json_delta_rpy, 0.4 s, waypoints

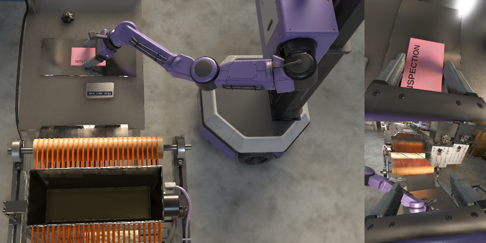R 541 -154 1040, 36 91 -18, 90 -29 33, 94. L 735 -9 608, 70 -1 -72, -2 -100 0, 76. Camera 586 917 2195, -11 -38 -92, -99 6 9

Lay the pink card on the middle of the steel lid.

{"right": {"position": {"x": -0.1, "y": 0.1, "z": 0.0}}, "left": {"position": {"x": -0.1, "y": 0.3, "z": -0.1}, "rotation": {"roll": 0.0, "pitch": 0.0, "yaw": 0.1}, "grip": 0.96}}
